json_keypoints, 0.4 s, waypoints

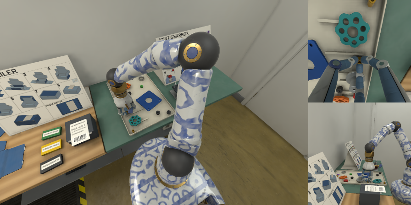R 415 86 28, 0 0 -100, 42 91 0, 8, tips 0 -12 146, 10 6 146, -10 6 146. Base. Camera 7 118 612, 54 -27 -80, -45 -89 0
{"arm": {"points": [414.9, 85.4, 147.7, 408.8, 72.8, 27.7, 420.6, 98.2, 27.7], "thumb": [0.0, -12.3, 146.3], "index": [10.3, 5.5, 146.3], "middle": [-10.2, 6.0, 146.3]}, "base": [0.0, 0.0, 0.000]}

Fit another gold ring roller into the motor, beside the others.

{"arm": {"points": [414.7, 81.4, 199.6, 410.4, 72.4, 79.6, 418.9, 90.5, 79.7], "thumb": [0.0, -8.5, 144.6], "index": [4.9, 2.8, 143.5], "middle": [-6.2, 2.9, 143.4]}}
